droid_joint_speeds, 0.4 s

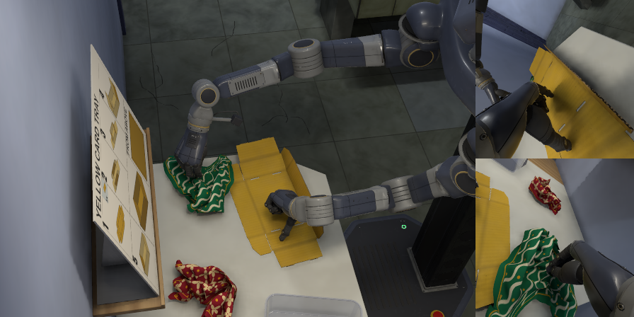R joints 11 75 -68 24 95 -63 -58, 692 -105 44, 0 0 -100, 50 87 0, 0, tips 16 51 122, 24 49 125, 6 47 125, -10 43 56, -22 42 51. L joints -50 32 61 95 13 -97 -102, 492 62 13, 37 0 -93, -4 100 -1, 68, tips 15 11 122, 15 -100 125, 6 -44 75, -10 -40 67, -22 -39 60. Torso joints 531. Base. Camera 765 977 1484, -11 -61 -79, -99 16 1

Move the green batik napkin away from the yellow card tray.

[0.23, 0.05, -0.37, 0.76, -0.37, 0.35, 1.37, 0.42, -0.007, -0.158, 0.037, 0.011, 0.111, 0.016, 0.006, 0.114, 0.022, 0.000, -0.004, 0.016, 0.001, -0.007, 0.017, 0.00, 0.00, 0.00, 0.00, 0.00, 0.00, 0.00, 0.45, 0.000, 0.000, 0.000, 0.000, 0.000, 0.000, 0.000, 0.000, 0.000, 0.000, 0.000, 0.000, 0.000, 0.000, 0.000, 0.000, 0.000, 0.000, 0.000]
